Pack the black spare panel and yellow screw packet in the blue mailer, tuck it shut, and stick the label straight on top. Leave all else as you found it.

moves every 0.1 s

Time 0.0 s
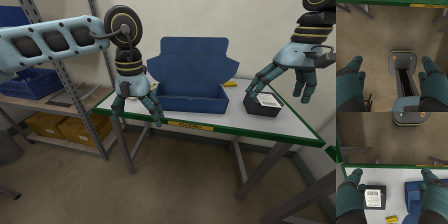C537 R574546336500600500402500520112t519434631i519566631m481566631r481434631e586511262 L473561328500600500598500480112t519566631i519434631m481434631r481566631e405520296 E511537

R500499499 L500500499
L500499499
R500496499e499497501 L500496499e501497501
R500493499e500493501 L500492499e501493501
R500488498e500489501 L500488499e501488501
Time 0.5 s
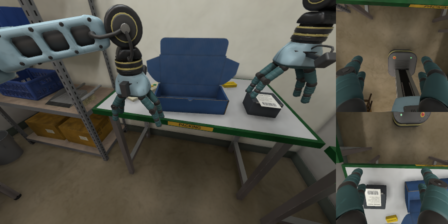C537 R574546336500600500402500520112t519434631i519566631m481566631r481434631e586511262 L473561328500600499598500480112t519566631i519434631m481434631r481566631e405521296 E511537

R500484498e500485501 L500484499e500485501
R500480499e499481501 L499480499e500481500
R500476499e499477502 L499476499e500477501
R499472499e499475502 L499473499e501474500
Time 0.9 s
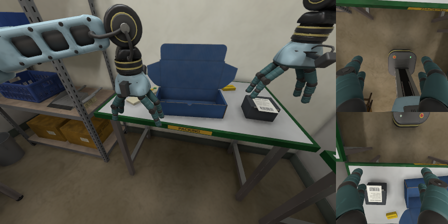C537 R574546335500600500402500520112t519434631i519566631m481566631r481434631e586512262 L473561328500600499598500480112t519566631i519434631m481434631r481566631e405521296 E511537

R499469499e498474502 L500469499e502472500
R500467499e497473503 L500467499e502471500
R500468499e497473502 L500468499e502471500
R500470499e498473502 L500470499e501473501
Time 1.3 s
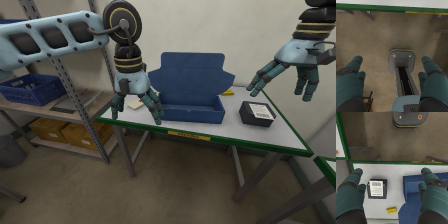C537 R574545336500600500402500520112t519434631i519566631m481566631r481434631e585512263 L473559329500600500598500480112t519566631i519434631m481434631r481566631e405521296 E511537

R499473499e499474501 L500473499e501473501
R499473499e500474501 L500473499e501474501
R500473499e500474501 L500473499e501473501
R500472498e500473501 L500472499e501473501
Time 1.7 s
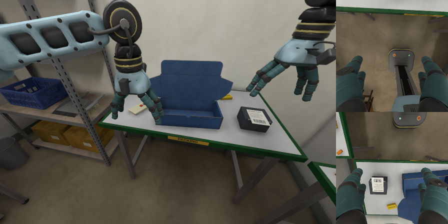C537 R574545336500600500402500520112t519434631i519566631m481566631r481434631e585512263 L473559329500600499598500480112t519566631i519434631m481434631r481566631e405521296 E511537

R500471498e499473501 L500472498e501473501
R500472498e499473501 L500473498e501473501
R500472499e499474502 L500472499e501473500
R500473499e499474502 L499472499e501473500
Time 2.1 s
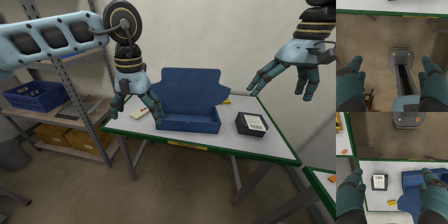C537 R574544335500600500402500520112t519434631i519566631m481566631r481434631e585512262 L473559328500600500598500480112t519566631i519434631m481434631r481566631e405521296 E511537

R499473499e499474502 L500473499e501474501
R499474499e500474502 L500474499e500474501
R499472499e499473502 L500472499e501473501
R500472499e499473502 L500472499e501472501
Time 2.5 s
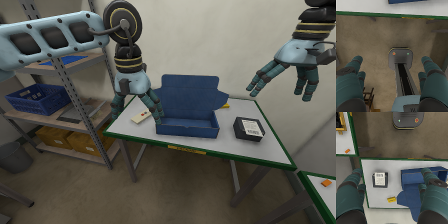C537 R574545336500600500402500520112t519434631i519566631m481566631r481434631e585512263 L473559329500600499598500480112t519566631i519434631m481434631r481566631e405521296 E511537

R500471498e499473502 L499471499e501472500
R500472498e499473501 L500472499e501473500
R500472498e499474501 L500472498e501473501
R500473499e499474502 L500473498e501474501
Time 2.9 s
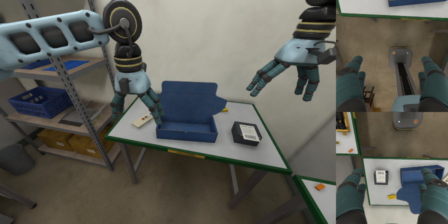C537 R574544335500600500402500520112t519434631i519566631m481566631r481434631e585512262 L473559328500600500598500480112t519566631i519434631m481434631r481566631e405521296 E511537

R500474499e500474502 L500474499e500474501
R500473499e499474502 L499473499e501473501
R500473499e499474502 L499473499e501473501
R500472498e499474502 L500472499e501473501
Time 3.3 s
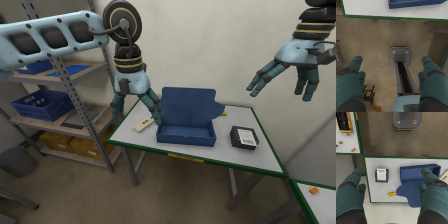C537 R574545335500600500402500520112t519434631i519566631m481566631r481434631e585512262 L473559328500600499598500480112t519566631i519434631m481434631r481566631e405521296 E511537

R499473498e499474502 L500473498e501473501
R499472498e499474502 L500472499e501473501
R500472499e499474502 L500472499e501473501
R500472499e499473502 L500472499e501473501
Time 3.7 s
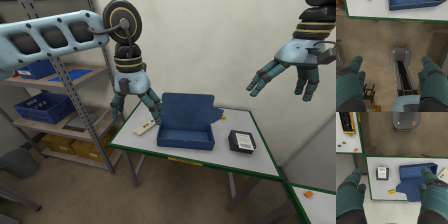C537 R574545335500600500402500520112t519434631i519566631m481566631r481434631e585512262 L473559329500600499598500480112t519566631i519434631m481434631r481566631e405521296 E511537

R500472499e499473502 L500472498e501472501
R500473498e499473501 L500472498e500473501
R500472498e499474502 L499472499e501473501
R500473498e499474502 L499473499e501474501
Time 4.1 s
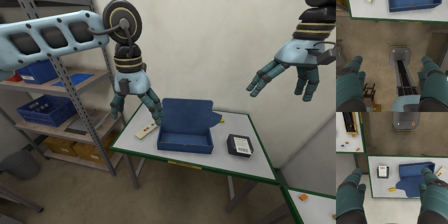C537 R574545335500600500402500520112t519434631i519566631m481566631r481434631e585512262 L473559328500600499598500480112t519566631i519434631m481434631r481566631e405521296 E511537

R499473499e499474502 L500474499e501474501
R499473499e499474502 L500473499e501473501
R499472499e499473502 L500472499e501473501
R500473498e500473501 L500472498e501472501
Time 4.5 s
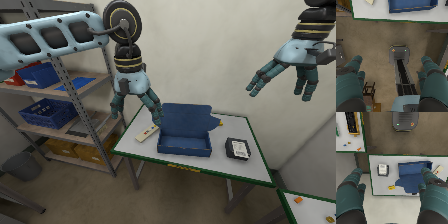C537 R573545335500600500402500520112t519434631i519566631m481566631r481434631e585512262 L473559328500600499598500480112t519566631i519434631m481434631r481566631e405521296 E511537

R500475498e500473501 L500475498e500473501
R500478498e501474500 L500478498e500474501
R500481498e501479501 L499482499e500479501
R500485498e500485501 L499486499e500485501
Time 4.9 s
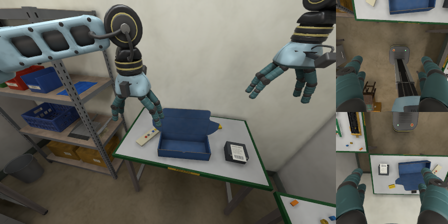C537 R574546335500600500402500520112t519434631i519566631m481566631r481434631e586512262 L473561328500600499598500480112t519566631i519434631m481434631r481566631e405521296 E511537

R500490498e500491502 L500490499e501491501
L500494499
hold
hold
hold
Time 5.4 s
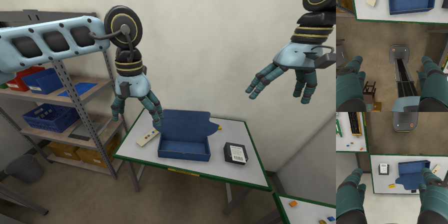C537 R574547335500600500402500520112t519434631i519566631m481566631r481434631e586511262 L473561328500600499598500480112t519566631i519434631m481434631r481566631e405520296 E511537

B501500500
B504500500
B510499501
B515499502
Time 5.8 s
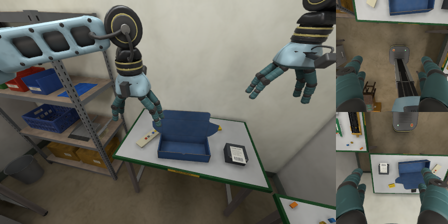C537 R574546336500600500402500520112t519434631i519566631m481566631r481434631e586511262 L473561329500600500598500480112t519566631i519434631m481434631r481566631e405520296 E511537

B520498502
B525498503
B530498503
R500499499 B535498504
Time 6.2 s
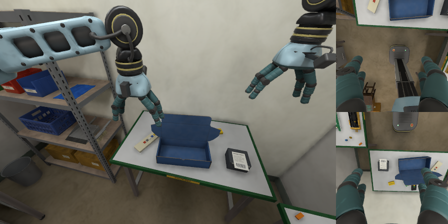C537 R574547336500600500402500520112t519434631i519566631m481566631r481434631e585511261 L473561329500600499598500480112t519566631i519434631m481434631r481566631e405520295 E511537

B538497504
B542497505
B545497505
B549497505
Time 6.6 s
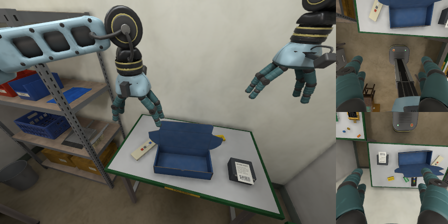C537 R574546336500600500402500520112t519434631i519566631m481566631r481434631e585511260 L473561329500600500598500480112t519566631i519434631m481434631r481566631e404520294 E511537

B551496505
B554496505
B555496506
B556497506
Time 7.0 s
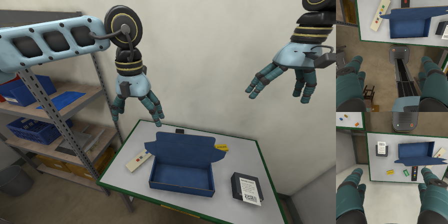C537 R574546336500600500402500520112t519434631i519566631m481566631r481434631e585511259 L473561329500600499598500480112t519566631i519434631m481434631r481566631e404520293 E511537

B557496506
B558496506
B558496506
B557496506
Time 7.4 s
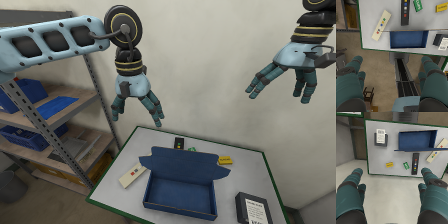C537 R574546335500600500402500520112t519434631i519566631m481566631r481434631e585511259 L473561328500600499598500480112t519566631i519434631m481434631r481566631e404520293 E511537

B555496506
B554496506
B552497505
B549497505
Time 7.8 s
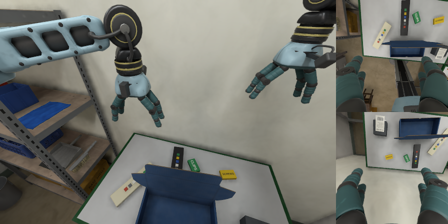C537 R573546335500600500402500520112t519434631i519566631m481566631r481434631e585511259 L473561328500600499598500480112t519566631i519434631m481434631r481566631e404520293 E511537

B546497505
B543497505
B540497504
B535497504
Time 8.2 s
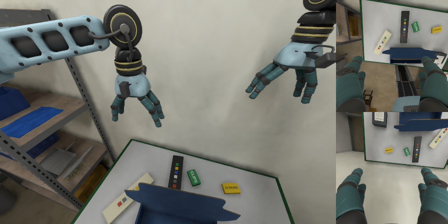C537 R573546335500600500402500520112t519434631i519566631m481566631r481434631e585511259 L473561328500600499598500480112t519566631i519434631m481434631r481566631e404520293 E511537

B531498503
B526498503
B522498502
B516499502
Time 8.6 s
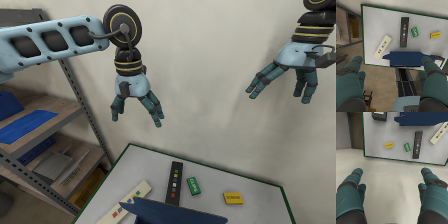C537 R573546335500600500402500520112t519434631i519566631m481566631r481434631e586511260 L473561328500600499598500480112t519566631i519434631m481434631r481566631e404520294 E511537

B511500501
B506500501
hold
hold
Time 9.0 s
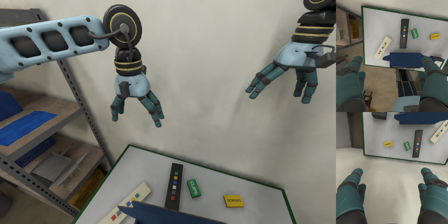C537 R573546335500600500402500520112t519434631i519566631m481566631r481434631e586511261 L473561328500600499598500480112t519566631i519434631m481434631r481566631e405520295 E511537

hold
hold
hold
E499502
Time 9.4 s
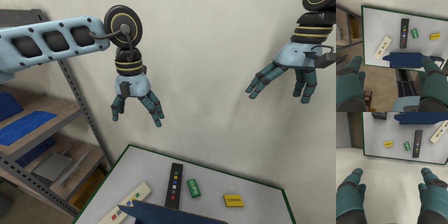C537 R574546335500600500402500520112t519434631i519566631m481566631r481434631e586511262 L473561328500600499598500480112t519566631i519434631m481434631r481566631e405520296 E511537

E488518
E472543
E458563
E457565
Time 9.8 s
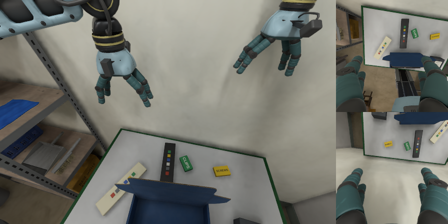C547 R561543345500600500400500509112t519434631i519566631m481566631r481434631e582508274 L462558327500600500600500491112t519566631i519434631m481434631r481566631e398517287 E505546

E470545
hold
hold
hold
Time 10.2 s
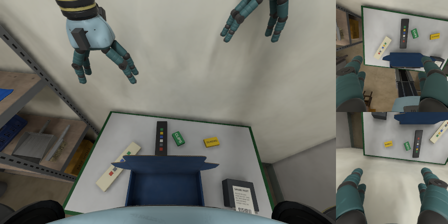C554 R552542352500600500400500501112t519434631i519566631m481566631r481434631e578506282 L455556325500600499600500499112t519566631i519434631m481434631r481566631e394515280 E500553

hold
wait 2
L502510501498494494500t500493500i500507500m500507500r500493500
L504522504496488487500t500495502i500505502m500505502r500495502
L505537507493480478500t500489503i500517504m500517504r500482504
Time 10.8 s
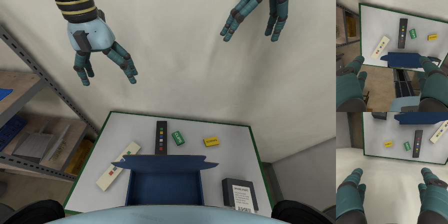C554 R552542352500600500400500501112t519434631i519566631m481566631r481434631e578506282 L455559326505600498600495505107t519561632i519438632m481438632r481562632e393518280 E500553

L506547508491475473500t500497499i500504499m500504499r500496499
L508554509488471470500t500500498i500500498m500500498r500500498
L509559509486469469500t500501498i500497497m500497497r500503497e473542492
L511563509485468469500t500498500i500503500m500503500r500497500e476542491
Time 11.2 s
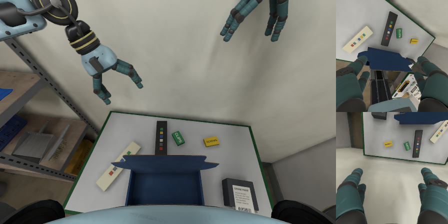C554 R552542352500600500400500501112t519434631i519566631m481566631r481434631e579506282 L459576329538592492587467536099t519558631i519443631m481443631r481557631e384530279 E500553

L512566508484467470500t500487502i500520502m500520502r500480502e479542490
L515569508485466472500t500496501i500506501m500506501r500494501e483542492
L516572508485464473500t500491501i500514501m500514501r500486501e487540493
L518575507487462476500t500505498i500491498m500491498r500510498
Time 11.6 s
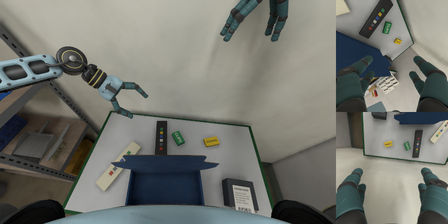C554 R552542352500600500400500500112t519434631i519566631m481566631r481434631e579506282 L464598332568573497553454571080t519550633i519454633m481454633r481546633e378544276 E500553

L520577506488459479500r500510498
L522577504489457484500i500489498m500489498
L524574503489456487500
L525570501487456490500t500501500
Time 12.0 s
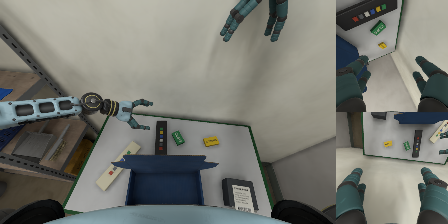C554 R552542352500600500400500501112t519434631i519566631m481566631r481434631e579506282 L472623335577559523504459591093t519555631i519445631m481445631r481555631e378554278 E500553

L524565500485457493500e541503548
L520559500482458497500e547502549
L516555501479460501500e548509543
L513550500475461504500e545512535
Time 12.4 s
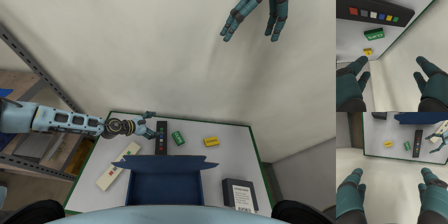C554 R552542352500600500400500501112t519434631i519566631m481566631r481434631e578506282 L479643336565561545458479588095t519555631i519445631m481445631r481555631e391556292 E500553

L512545498472463505500e544515529
L511540498469464506500e543511525
L510537497468466507500e542512521
L509534498468467509500e540513517
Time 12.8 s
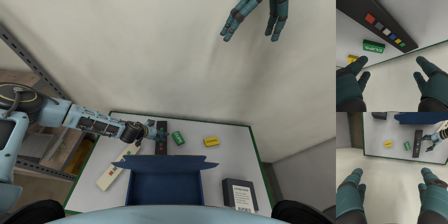C554 R552542351500600500400500501112t519434631i519566631m481566631r481434631e578506282 L482658337541580544426502567095t519555631i519445631m481445631r481555631e405561301 E500553

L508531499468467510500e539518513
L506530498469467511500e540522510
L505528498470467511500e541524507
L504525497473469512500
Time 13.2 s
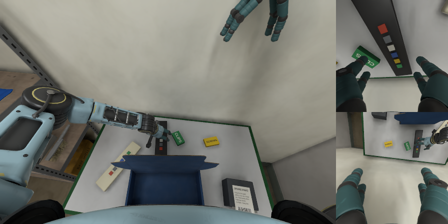C554 R552542351500600500400500501112t519434631i519566631m481566631r481434631e578506282 L483669337517596523406509532095t519555631i519445631m481445631r481555631e417568304 E500553

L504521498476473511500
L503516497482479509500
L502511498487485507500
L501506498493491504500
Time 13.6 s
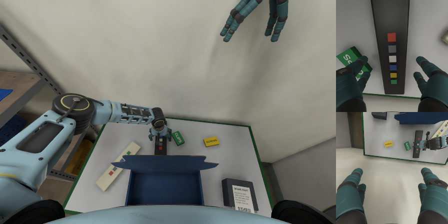C554 R552542351500600500400500501112t519434631i519566631m481566631r481434631e578506282 L484676336502600502400502504095t519555631i519445631m481445631r481555631e428575304 E500553

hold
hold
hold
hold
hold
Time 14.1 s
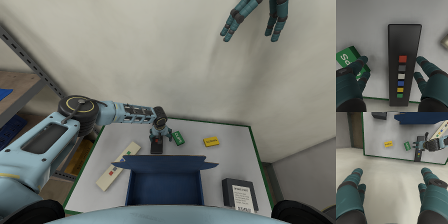C554 R552542351500600500400500501112t519434631i519566631m481566631r481434631e578506282 L484677336500600500400500500095t519555631i519445631m481445631r481555631e430576304 E500553

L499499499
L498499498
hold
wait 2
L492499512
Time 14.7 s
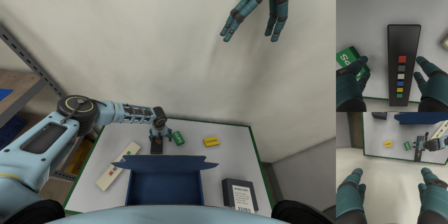C554 R552542351500600500400500501112t519434631i519566631m481566631r481434631e578506282 L484677336500600500400500500095t519555631i519445631m481445631r481555631e430576304 E500553

L486499524
L481499532
L482499530
L487499520
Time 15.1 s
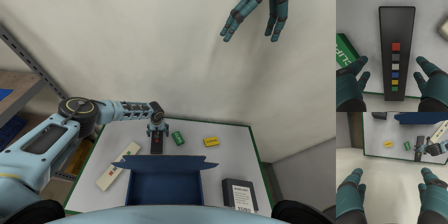C554 R552542351500600500400500501112t519434631i519566631m481566631r481434631e578506282 L479677344501600500400501500095t519555631i519445631m481445631r481555631e430578304 E500553

L493499510
hold
hold
hold
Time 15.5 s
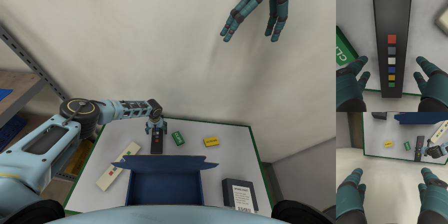C554 R552542351500600500400500501112t519434631i519566631m481566631r481434631e578506282 L477676347500600500400500500095t519555631i519445631m481445631r481555631e431578303 E500553

hold
L499509501
L499518502
L500524501
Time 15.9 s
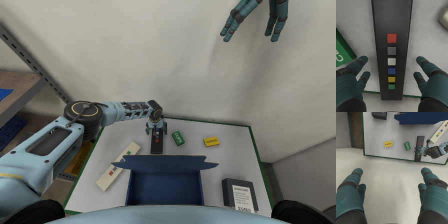C554 R552542351500600500400500501112t519434631i519566631m481566631r481434631e578506282 L477680348501600500400501500095t519555631i519445631m481445631r481555631e433580303 E500553

L500524500
L500517499
hold
hold
